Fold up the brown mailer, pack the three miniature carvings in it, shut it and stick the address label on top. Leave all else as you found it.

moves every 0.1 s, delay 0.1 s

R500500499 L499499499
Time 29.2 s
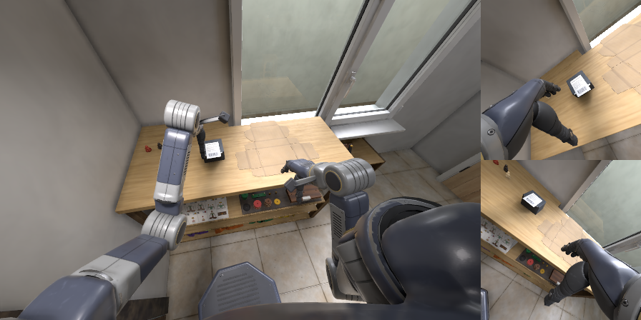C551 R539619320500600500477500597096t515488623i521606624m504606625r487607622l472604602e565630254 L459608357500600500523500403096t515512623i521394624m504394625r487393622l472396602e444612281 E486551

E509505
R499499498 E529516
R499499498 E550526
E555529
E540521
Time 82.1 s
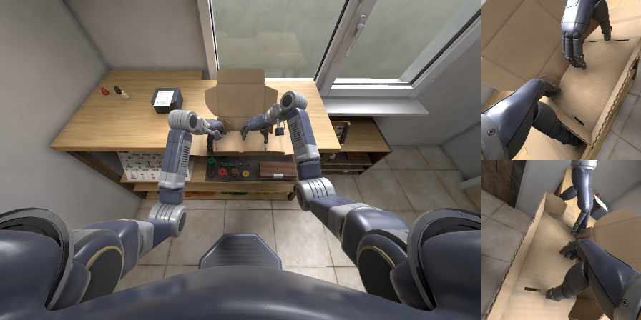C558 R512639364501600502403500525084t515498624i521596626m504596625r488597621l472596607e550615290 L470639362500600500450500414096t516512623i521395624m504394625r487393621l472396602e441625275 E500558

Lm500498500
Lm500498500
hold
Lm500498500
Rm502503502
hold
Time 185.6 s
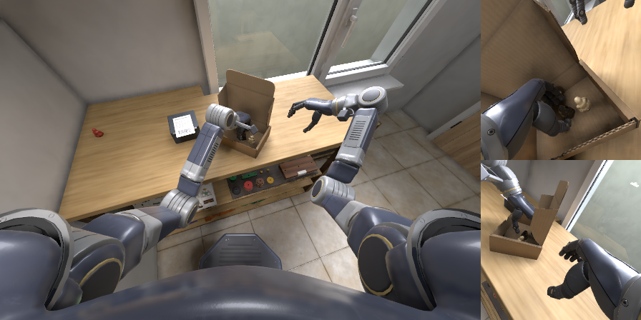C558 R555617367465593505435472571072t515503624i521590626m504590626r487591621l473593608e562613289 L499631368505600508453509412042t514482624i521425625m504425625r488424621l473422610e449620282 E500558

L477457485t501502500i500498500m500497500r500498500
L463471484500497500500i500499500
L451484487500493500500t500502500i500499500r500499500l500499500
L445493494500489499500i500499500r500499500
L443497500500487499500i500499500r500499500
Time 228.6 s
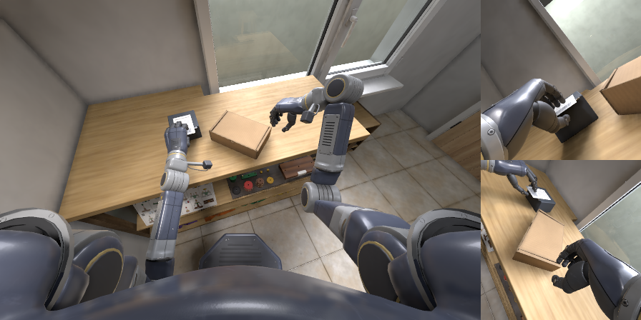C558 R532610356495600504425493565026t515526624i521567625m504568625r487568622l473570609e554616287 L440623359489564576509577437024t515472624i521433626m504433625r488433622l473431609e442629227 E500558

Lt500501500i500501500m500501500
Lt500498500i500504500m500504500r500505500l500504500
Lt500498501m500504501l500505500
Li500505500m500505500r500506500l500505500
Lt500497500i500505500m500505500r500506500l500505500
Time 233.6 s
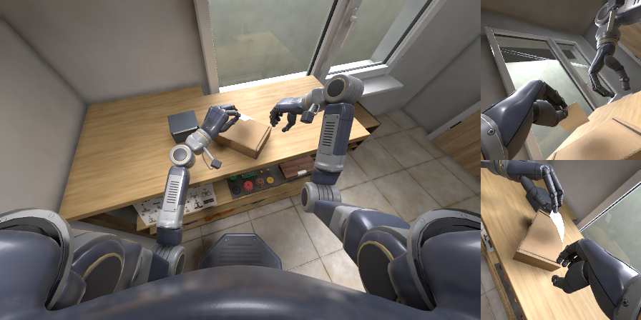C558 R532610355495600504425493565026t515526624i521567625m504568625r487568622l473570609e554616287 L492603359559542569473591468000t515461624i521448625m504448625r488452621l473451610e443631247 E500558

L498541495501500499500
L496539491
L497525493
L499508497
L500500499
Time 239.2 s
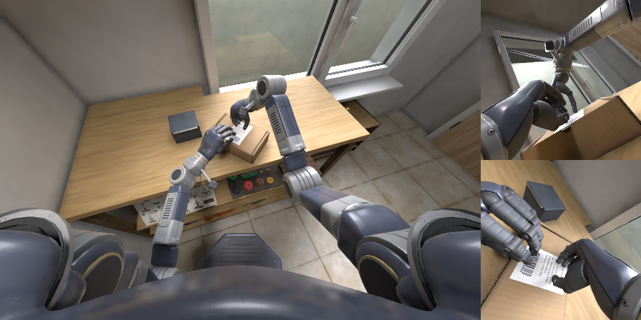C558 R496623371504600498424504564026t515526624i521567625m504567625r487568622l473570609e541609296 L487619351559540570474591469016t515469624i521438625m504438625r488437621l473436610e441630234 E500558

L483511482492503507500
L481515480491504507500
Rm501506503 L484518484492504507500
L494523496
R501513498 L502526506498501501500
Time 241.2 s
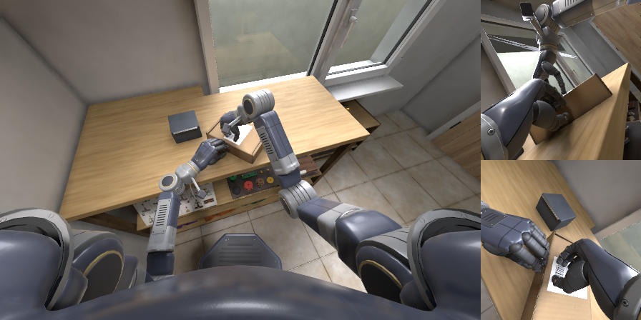C558 R487624355504600498428504570026t515526624i521567626m504568626r487568622l473570609e538616288 L480633344557556560462583460016t515469624i521438625m504438625r488438621l473436610e442629229 E500558

Ri501501500
Lr499495502
hold
R502509495497499499500 L501499501i500499500m500495502r499494502l499499500
R504493495498499500500m501503502 L493490496500500501500
R508476494500500502500i500502500 L485480491499500501500t500504500i500495500m500492501r499491501l500496500
R516464491504500505500i499500500m500500499 L480474491498500502500t500505500i500495500m500496499r500495499l500495500
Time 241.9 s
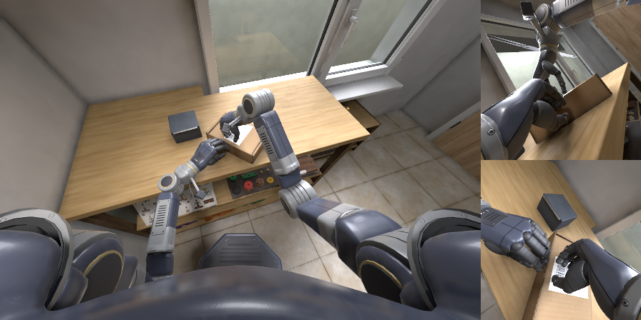C558 R487623354504600497428505569027t515526624i522567626m504569627r487568622l473570609e538616287 L478632343557556560461583459018t515469625i521438625m504435627r487434623l472435610e442629228 E500558

R524465485507500508500m500498498 L478472495496500504500t500504500m500500499r501500499l500497500
R529470481508500509500 L477471500496500504500t500506500i500494500m500498499r501498499l500494500
R531473480508500508500 L477472503496500504500t500504500i500496500r500499499l500496500
R532474481507500508500 L476473504496501504500t500508500i500493501m500493500r500494500l500492500
R529476482507499508500 L478475503496500503500i500495500m500495500
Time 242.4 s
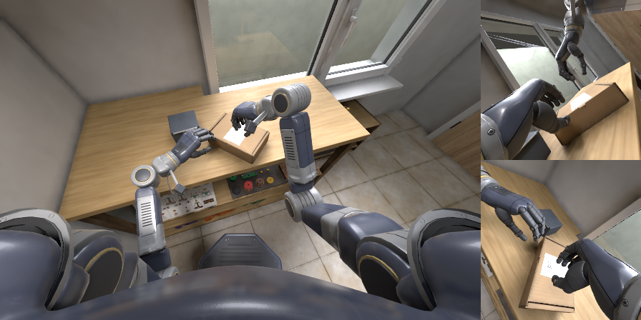C558 R499605347490599510429486569027t515526624i521567626m505568625r487568622l473570609e543619284 L466617342553563556457578454031t515476624i521430625m504430625r488429622l473428610e444630233 E500558

R518485488504499505500 L486484501498500502500
R506495495501500502500m499499500 Lr500499500
L500499499500500500500
R500500499
hold
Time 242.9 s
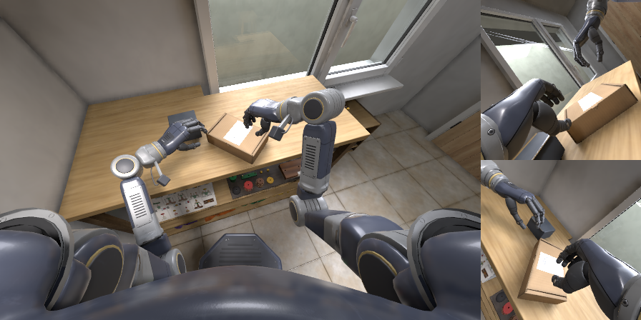C558 R506599342482597517430476567026t515526624i521567626m504567625r487568622l473570609e546621280 L460610342551567554454574452042t515482624i521425625m504425626r487424622l472422610e444631242 E500558

hold
L500500499
L500499498
L500499497
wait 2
L500499499
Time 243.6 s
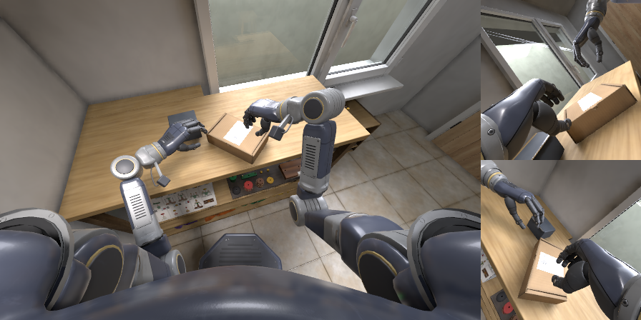C558 R506599342482597516430476567026t515526624i521567626m504567625r487568622l473570609e546621281 L460610342551567554454574452042t515482624i521425625m504425626r487424622l472422610e444631241 E500558

hold
hold
hold
hold
hold
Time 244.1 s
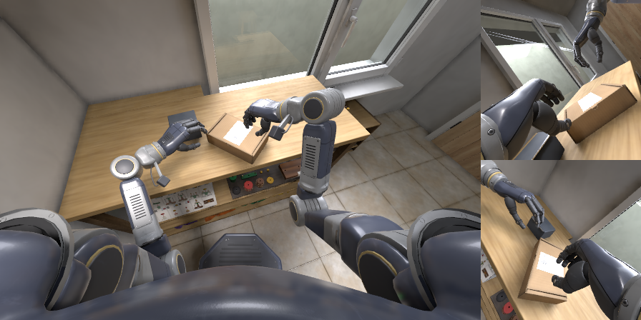C558 R506599342482597516430476567026t515526624i521567626m504567625r487568622l473570609e546621281 L460610342551567554454574452042t515482624i521425625m504425626r487424622l472422610e444631241 E500558

hold
hold
hold
hold
hold
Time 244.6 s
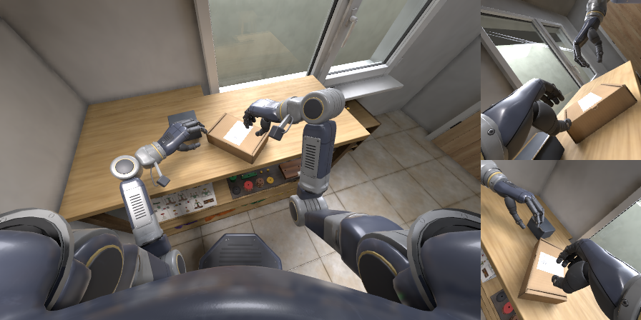C558 R506599342482597516430476567026t515526624i521567626m504567625r487568622l473570609e546621281 L460610342551567554454574452042t515482624i521425625m504425626r487424622l472422610e444631241 E500558

done
